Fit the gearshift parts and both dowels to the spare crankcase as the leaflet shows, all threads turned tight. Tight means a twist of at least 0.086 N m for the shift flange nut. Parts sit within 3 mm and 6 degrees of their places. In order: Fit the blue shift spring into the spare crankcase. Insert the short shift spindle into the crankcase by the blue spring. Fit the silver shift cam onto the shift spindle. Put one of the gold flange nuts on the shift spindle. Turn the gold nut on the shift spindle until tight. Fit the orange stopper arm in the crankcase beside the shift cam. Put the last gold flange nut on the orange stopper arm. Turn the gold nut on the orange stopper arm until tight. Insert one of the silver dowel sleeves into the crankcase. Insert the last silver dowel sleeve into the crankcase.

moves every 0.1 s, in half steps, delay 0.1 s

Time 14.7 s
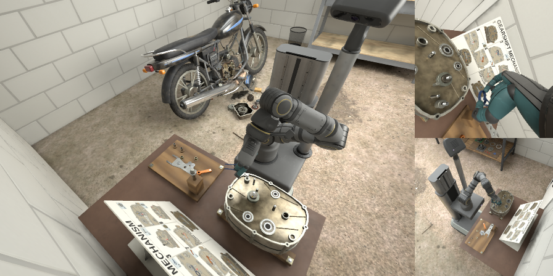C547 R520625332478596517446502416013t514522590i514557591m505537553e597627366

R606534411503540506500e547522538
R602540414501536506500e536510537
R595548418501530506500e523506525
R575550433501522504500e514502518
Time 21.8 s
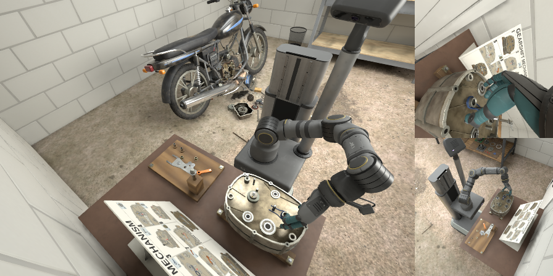C547 R552641305474592530422498438073t515493604i516586605m503572605e607629377

Rm500511499
hold
hold
hold
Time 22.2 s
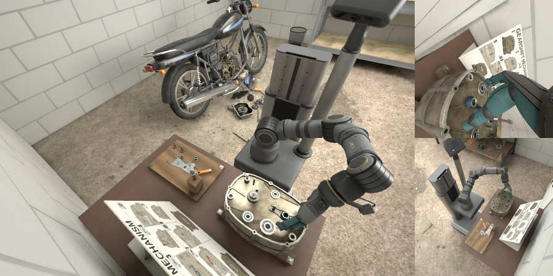C547 R552641305474592530422498438080t513490603i518587605m504589605e607629377

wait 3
Re495488505
Re487462521
Re474440531
Re463430536
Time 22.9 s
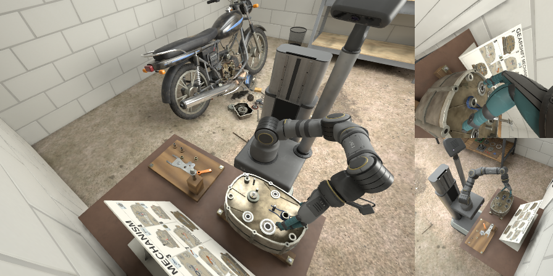C547 R552641305474592530422498438080t513490603i518587605m504589605e605623379

R498500500500500500500e455432533
Re450434528
Re444440525
R496498503t500507501i500497500m500496500e442444525
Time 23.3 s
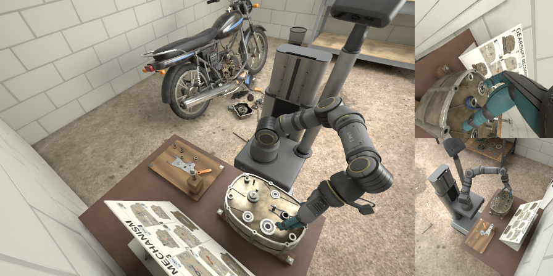C547 R551641305474592530422498438080t513490603i518587605m504589605e597611385

R476488515490498497500t500512501i500492500m500491500e446448539
R452478528481496491500t500515501i500489500m500487500
R434472542464492485500t500513500m500487500
R425476549452490484500t500512500i500491499m500488500
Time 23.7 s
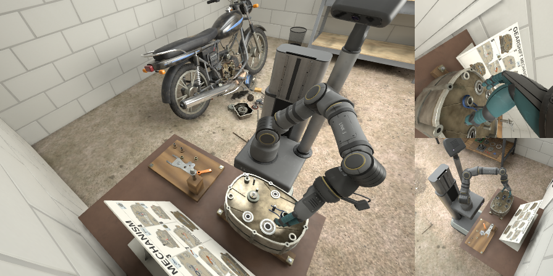C547 R547638308477595522423496437063t513503605i518577606m504579605e588602395

R416480556442488482500t500506500i500489500m500488500
R403478564435486486500t500506500i500494500m500495500
R388472572439486492500i500495500m500495500
R377472577457486503500t500503500i500499500m499500500
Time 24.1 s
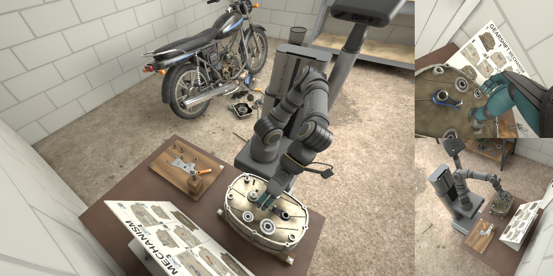C547 R532635317486598485427480435043t513512605i518568605m504567605e586601417

R373478574480488512500t500499500m500499500
R374482572498488516500t500501500i500498500m500499500
R374486572508490515500t500507499i500495500m500497500
R374490572517490512500t500501500i500499500m500500501
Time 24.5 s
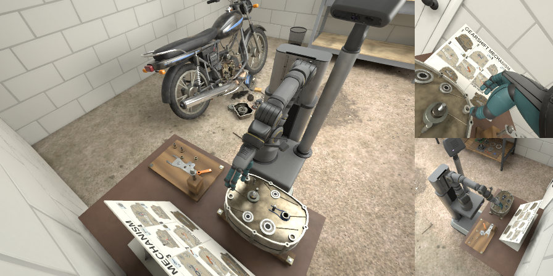C547 R512631328483594471433468433041t513513605i518566605m503566605e582601424

R372492570526490505500m500499500
R370496568536490490500i500501500
R370504566537490477500
R377514561532492468500
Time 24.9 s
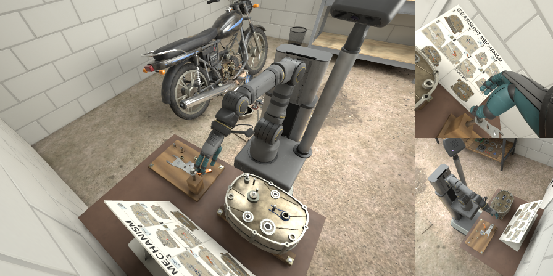C547 R490629341482597483439476424038t513514605i518565605m503565605e570597423

R399524551522492471500
R435534532511496481500
R470534516503498490500
R491524505
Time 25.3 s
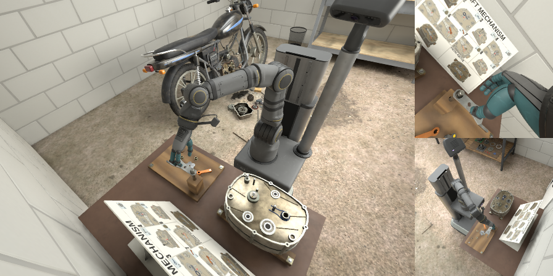C547 R471634352501600499441500419038t513514605i518565605m503564605e554594408

hold
hold
hold
hold
hold
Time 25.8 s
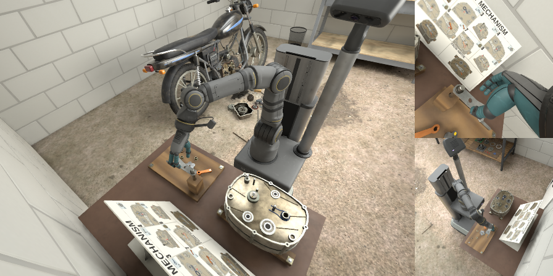C547 R471636352502600498441500419038t513514605i518565605m503564605e554594408

hold
R500500498
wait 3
R511512489
R521526480
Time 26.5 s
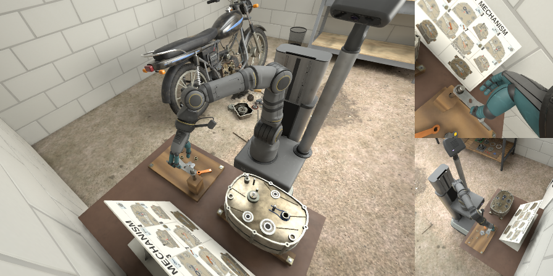C547 R471637352502600498441500419038t513514605i518565605m503564605e554594408

R525534479502500500500
R518532484t500503500i500497500m500497500
R509528491t500505500i500495500m500495500
R504524497t500505500i500495500
